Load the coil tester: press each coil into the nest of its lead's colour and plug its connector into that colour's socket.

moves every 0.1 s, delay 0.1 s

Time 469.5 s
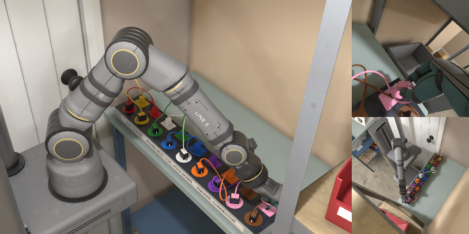C541 R565729434509599513587499452003t513528604i515550606m505538553e480631453

R500498504487481498500
R500498504487481498500
R499498504487481497500
R499498504487480498500
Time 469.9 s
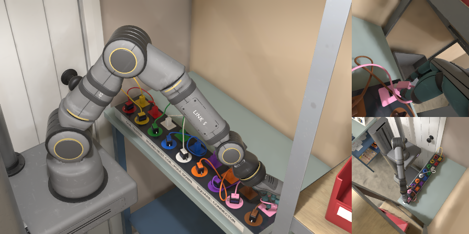C541 R564728435510599499596490473003t512528604i515550606m505538553e479630453

R499499504487480498500
R499499504486480498500
R499499505486481497500
R498500505486481497500
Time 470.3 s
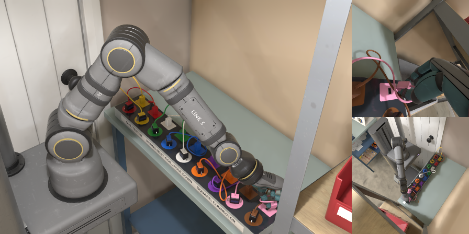C541 R564728436514598487599485497003t512528604i515550606m505538553e478630453

R498500505487481498500
R498500504487481498500
R497500504487481498500
R497500504487481498500
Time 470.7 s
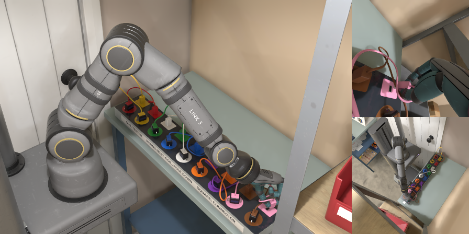C541 R564728437521595476596484521003t512528604i515550606m505538553e478630454

R497500505487481498500
R497501505487481498500
R497501504489483498500
R497501503491487498500
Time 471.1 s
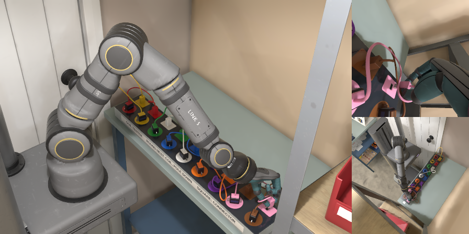C541 R563728438530590467589487544003t512528604i515550606m505538553e477629454

R497501502495492499500
hold
R500500500499499500500
hold
